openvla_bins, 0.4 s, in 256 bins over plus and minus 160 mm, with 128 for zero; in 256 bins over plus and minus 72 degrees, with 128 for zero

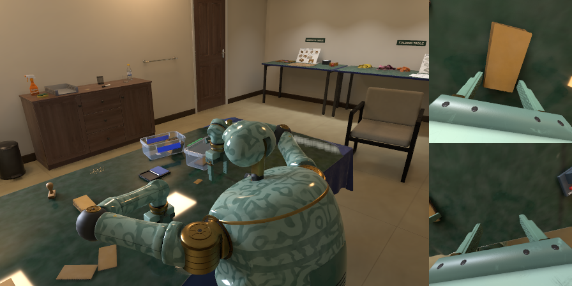R 18 136 1303, 1 92 38, 70 -28 66, 80. L -210 364 1168, -1 91 41, 71 -28 65, 75. Base. Camera 800, -1 -93 -38

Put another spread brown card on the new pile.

128 128 128 128 128 128 185 118 119 118 128 125 127 174 128 128 128
